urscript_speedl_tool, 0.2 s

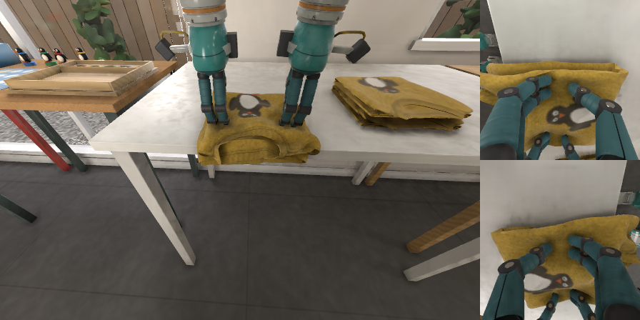R 98 156 314, -5 99 12, -10 12 -99, 24, tips 0 -21 145, 12 20 147, -12 20 147. L -40 157 324, 5 99 13, 5 -14 99, 25, tips 0 21 146, 12 -21 146, -12 -21 147. Base. Head 3 42. Camera 184, 0 67 74, 100 0 0

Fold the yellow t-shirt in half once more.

speedl(in_tool([0.001, 0.026, -0.002, 0.00, 0.00, 0.00]), a=5) # right
rq_move(201) # right
set_thumb([0.000, 0.000, 0.000]) # right
set_index([0.000, 0.000, 0.000]) # right
set_middle([0.000, 0.000, 0.000]) # right
speedl(in_tool([-0.003, -0.016, -0.006, 0.00, 0.00, 0.00]), a=5) # left
rq_move(197) # left
set_thumb([0.000, 0.000, 0.000]) # left
set_index([0.000, 0.000, 0.000]) # left
set_middle([0.000, 0.000, 0.000]) # left
set_base([0.000, 0.000, 0.00])
set_head([0.00, 0.00])
